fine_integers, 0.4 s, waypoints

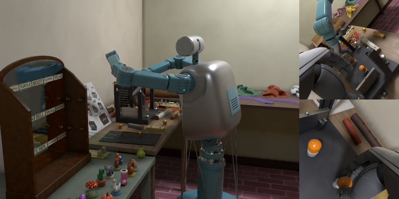R 565 -96 86, -28 -12 -95, 88 38 -30, 22, tips 15 27 124, 24 64 125, 6 64 125. L 539 144 252, 0 0 -100, 0 100 0, 52, tips 15 -14 124, 24 -80 125, 7 -80 125. Base. Camera -632 1909 644, 48 -85 -22, -87 -49 0
56482,-9594,8623,-16203,-24599,3800,2205,1521,2726,12431,2440,6424,12527,642,6438,12513,53897,14380,25209,76,-31368,-78,5178,1531,-1367,12432,2421,-8046,12545,670,-8042,12520,0,0,0

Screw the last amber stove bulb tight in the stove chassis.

56422,-9464,8639,-4835,-30166,4747,3201,1511,2278,12427,2432,7020,12514,642,7014,12515,53898,14388,25208,4,-31368,-102,5208,1538,-1341,12432,2419,-8067,12546,667,-8049,12515,-3,1,0
